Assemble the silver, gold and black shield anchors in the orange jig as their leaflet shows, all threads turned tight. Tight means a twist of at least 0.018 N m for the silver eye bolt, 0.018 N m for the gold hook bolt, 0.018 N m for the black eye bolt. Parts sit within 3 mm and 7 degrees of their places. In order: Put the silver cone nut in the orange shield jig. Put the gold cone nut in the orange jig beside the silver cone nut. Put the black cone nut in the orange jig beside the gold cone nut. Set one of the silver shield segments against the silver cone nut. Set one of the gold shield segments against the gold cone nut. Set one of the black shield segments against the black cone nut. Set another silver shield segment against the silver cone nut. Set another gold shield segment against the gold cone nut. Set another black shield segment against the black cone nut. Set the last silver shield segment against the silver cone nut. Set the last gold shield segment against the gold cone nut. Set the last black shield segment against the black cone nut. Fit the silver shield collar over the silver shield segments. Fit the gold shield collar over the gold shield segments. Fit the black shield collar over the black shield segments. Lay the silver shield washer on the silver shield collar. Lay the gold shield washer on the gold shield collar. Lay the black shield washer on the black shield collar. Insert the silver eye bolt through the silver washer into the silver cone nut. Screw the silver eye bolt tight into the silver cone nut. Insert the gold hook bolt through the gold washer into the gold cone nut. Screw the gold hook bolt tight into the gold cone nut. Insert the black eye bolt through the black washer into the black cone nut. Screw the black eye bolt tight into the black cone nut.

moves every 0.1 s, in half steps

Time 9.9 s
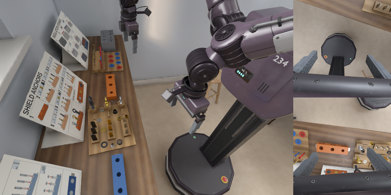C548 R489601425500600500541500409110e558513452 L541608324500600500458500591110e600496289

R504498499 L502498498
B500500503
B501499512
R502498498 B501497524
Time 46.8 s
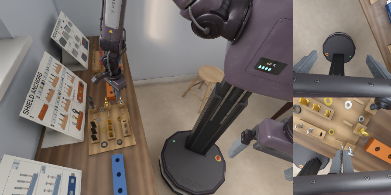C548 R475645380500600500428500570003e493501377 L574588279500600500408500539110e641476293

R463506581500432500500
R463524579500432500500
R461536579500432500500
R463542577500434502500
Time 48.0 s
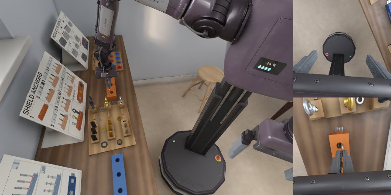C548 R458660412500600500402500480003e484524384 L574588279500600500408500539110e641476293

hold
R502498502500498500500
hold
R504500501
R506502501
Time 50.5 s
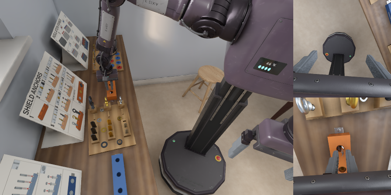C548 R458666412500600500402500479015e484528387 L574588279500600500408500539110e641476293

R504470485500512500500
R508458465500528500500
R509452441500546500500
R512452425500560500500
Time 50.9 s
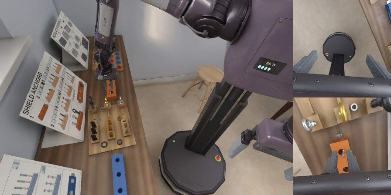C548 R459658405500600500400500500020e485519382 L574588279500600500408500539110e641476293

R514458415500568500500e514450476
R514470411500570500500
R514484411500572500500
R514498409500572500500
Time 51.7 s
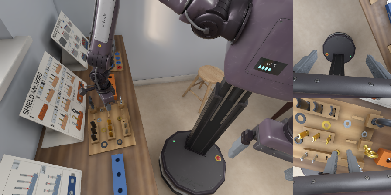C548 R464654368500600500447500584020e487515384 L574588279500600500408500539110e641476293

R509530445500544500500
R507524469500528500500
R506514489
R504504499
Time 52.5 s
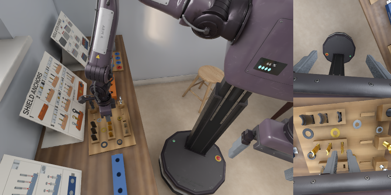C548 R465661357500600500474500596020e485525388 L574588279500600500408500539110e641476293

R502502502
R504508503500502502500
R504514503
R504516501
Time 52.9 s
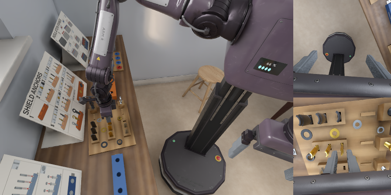C548 R466664357500600500475500597020e485527388 L574588279500600500408500539110e641476293

R502512500
R502506500500500500480
hold
hold
hold
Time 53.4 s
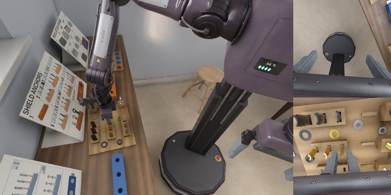C548 R465665357500600500474500597020e485530389 L574588279500600500408500539110e641476293

hold
hold
hold
hold
hold
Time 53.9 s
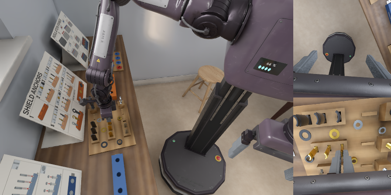C548 R465665357500600500474500597005e485530389 L574588279500600500408500539110e641476293

R502494500
R502488500
R502474502
R504462503
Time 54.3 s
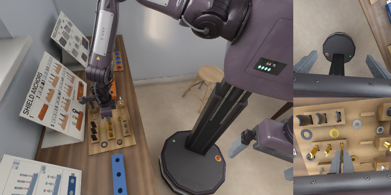C548 R465662357500600500474500597005e485527388 L574588279500600500408500539110e641476293

R502444500e509440479
R503432507500496500500e516428476
R498428524500486500500
R497434546500474500500
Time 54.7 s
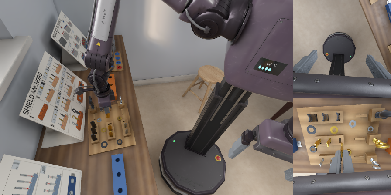C548 R465650359500600500470500595005e489511384 L574588279500600500408500539110e641476293

R493444570500460500500
R488452585500448500500
R487462595500444500500
R488472599500442500500
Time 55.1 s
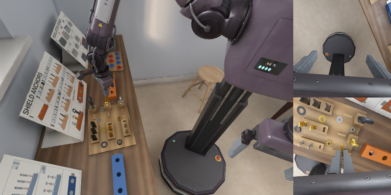C548 R462638379500600500434500575005e495499381 L574588279500600500408500539110e641476293

R488486601500440500500
R486500601500438500500
R486516601500440500500
R488528601500440500500
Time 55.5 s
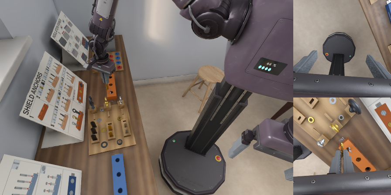C548 R459639398500600500410500543005e493502381 L574588279500600500408500539110e641476293

R488536599502442500500
R489540597502442502500
R489544591500444502500
R491548582500450502500
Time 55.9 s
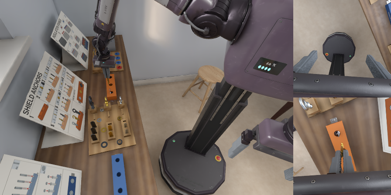C548 R455650422500600500400500495005e487516387 L574588279500600500408500539110e641476293

R492546562500462500500
R495540542500476500500
R499524522502488502500
R501510508502496502500
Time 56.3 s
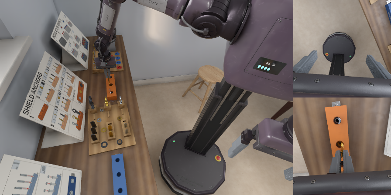C548 R454657429500600500402500479005e486527392 L574588279500600500408500539110e641476293

hold
hold
hold
hold
R502500500
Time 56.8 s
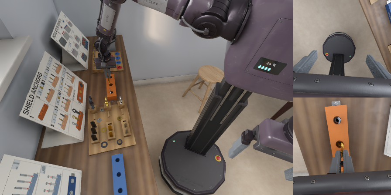C548 R454658429500600500402500479005e486528392 L574588279500600500408500539110e641476293

hold
R504500501
R502502500
R502508500
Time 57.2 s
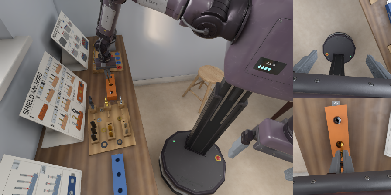C548 R454658429500600500402500479005e486528392 L574588279500600500408500539110e641476293

R502512500
R504514501
R502516500
R502516500
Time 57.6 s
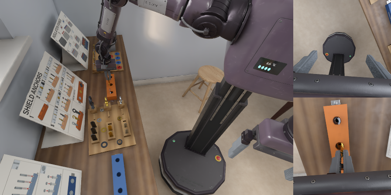C548 R454662429500600500402500479005e486531394 L574588279500600500408500539110e641476293

R504516501
R504510503
R502504502
R502500500
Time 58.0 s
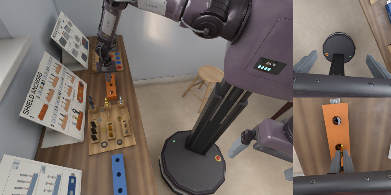C548 R454664430500600500402500479005e486533395 L574588279500600500408500539110e641476293

hold
hold
hold
R502498500500500500510
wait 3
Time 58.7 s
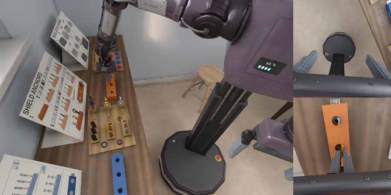C548 R454665429500600500402500479005e486533395 L574588279500600500408500539110e641476293

hold
hold
R504496503
R504492503
R503484494500504500505
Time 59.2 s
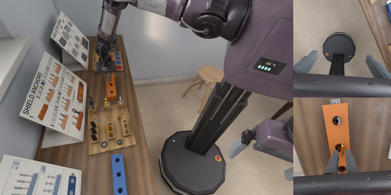C548 R454664429500600500402500479015e486533394 L574588279500600500408500539110e641476293

R501474484500510500500
R498468463500520500500
R498466439498534500500
R494466420498544500500
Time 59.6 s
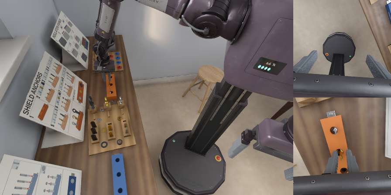C548 R453658421500600500400500495020e486525391 L574588279500600500408500539110e641476293

R492468410500550500500
R493470406500554500500
R493470406500554500500
R495470406500554500500
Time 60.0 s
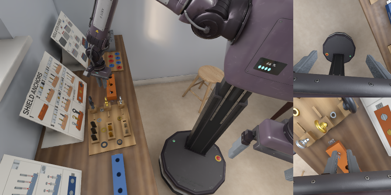C548 R451652403500600500405500530020e488514387 L574588279500600500408500539110e641476293

R495472406500552500500
R493476406500552500500
R493484406500554500500
R493498406498554500500
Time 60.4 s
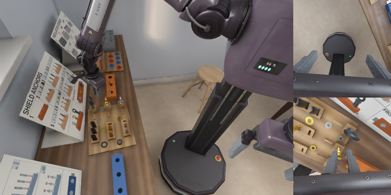C548 R449647380500600500427500569020e490511387 L574588279500600500408500539110e641476293

R492514408498554500500
R494528410500552500500
R495538414500548500500
R495540428500540500500e482590511
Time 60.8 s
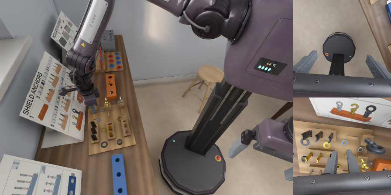C548 R447653359500600500459500591020e486523389 L574588279500600500408500539110e641476293

R498536449500530500500
R500526472500518500500
R502512490500508502500
hold
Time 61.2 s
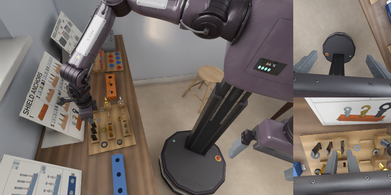C548 R446659352500600500474500597020e485538392 L574588279500600500408500539110e641476293

hold
hold
R504498501
hold
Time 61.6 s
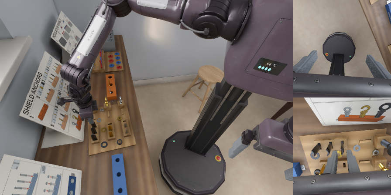C548 R446659351500600500474500597020e485538393 L574588279500600500408500539110e641476293

hold
R504500503
R504506503
R503512505
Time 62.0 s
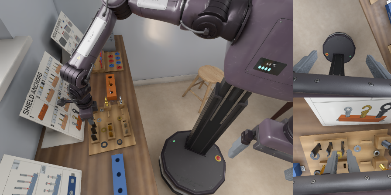C548 R446661351500600500474500597020e485541394 L574588279500600500408500539110e641476293

R503514505
R506510503e510546516
R506504503
hold
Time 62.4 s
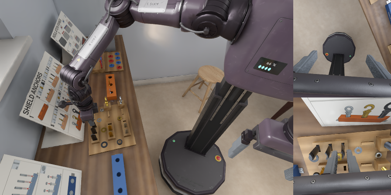C548 R446663351500600500474500597020e487549397 L574588279500600500408500539110e641475293

R504496503500500500500
R504496503500500500480
hold
hold
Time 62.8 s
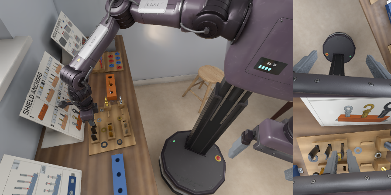C548 R446664352500600500474500597020e487550397 L574588279500600500408500539110e641475293

hold
hold
hold
hold
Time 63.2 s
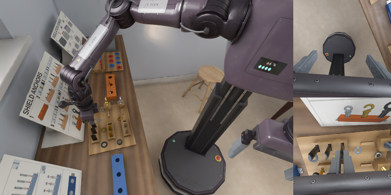C548 R446664352500600500474500597006e487550397 L574588279500600500408500539110e641475293

R506492503
R504486503
R502472502
R504460501e484410459
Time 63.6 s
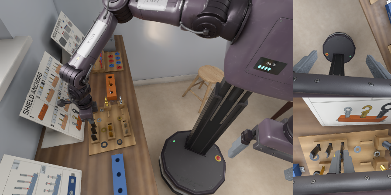C548 R446660351500600500474500597006e486544395 L574588279500600500408500539110e641475293

R506442503500498500500e491394456
R505428507
R505424521500492500500
R508430542500484500500
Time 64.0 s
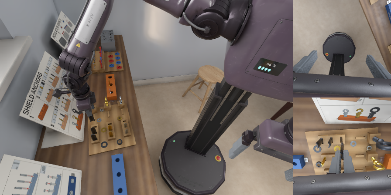C548 R447646354500600500469500595006e486522388 L574588278500600500408500539110e641476293

R507438560500476500500
R504446574500468500500
R506452580500464500500
R505458582500464500500
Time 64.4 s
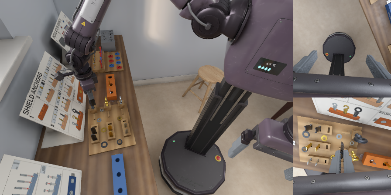C548 R447634370499600500448500585006e493506389 L574588279500600500408500539110e641476293

R505468582500464500500
R505482582500464500500
R505498582500464500500
R505510582502464500500
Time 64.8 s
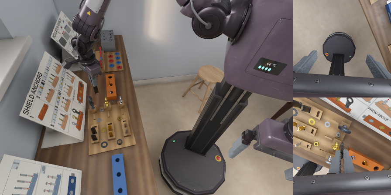C548 R448632388500600499426500568006e496500389 L574588279500600500408500539110e641476293

R505516582502464500500
R505518582500462500500
R505518582500464500500
R505516582500464500500
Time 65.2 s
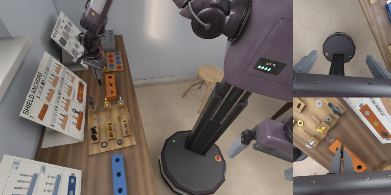C548 R448636405500600500410500545006e494504390 L574588279500600500408500539110e641476293

R507516580500464500500
R507518580500464502500
R506518580500464502500
R505518582502464500500
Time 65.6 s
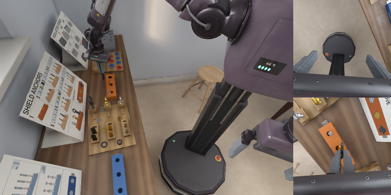C548 R449641423500600500402500518006e492510393 L574588279500600500408500539110e641476293

R505520582502464500500
R506526580500464500500
R506534578500464500500
R506544576500468502500
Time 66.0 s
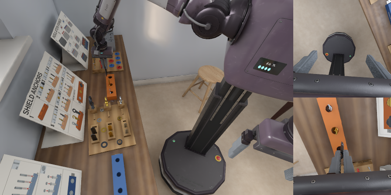C548 R449646438501600500400501494006e489523397 L574588279500600500408500539110e641476293

R505544558500476502500
R504540537500482502500
R503524521502490500500
R503512507
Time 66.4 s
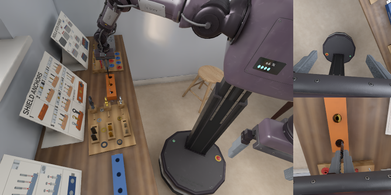C548 R450655448500600500402500479006e488537400 L574588279500600500408500539110e641476293

hold
hold
hold
hold
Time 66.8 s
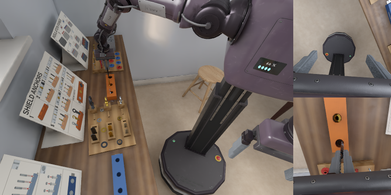C548 R450656448500600500402500479006e488537400 L574588279500600500408500539110e641476293

hold
R502498498
R503500496
R503502496
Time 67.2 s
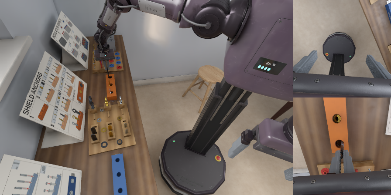C548 R450656447500600500402500479006e488537400 L574588279500600500408500539110e641476293

R502506498
R502512500
R502516500
R502516500
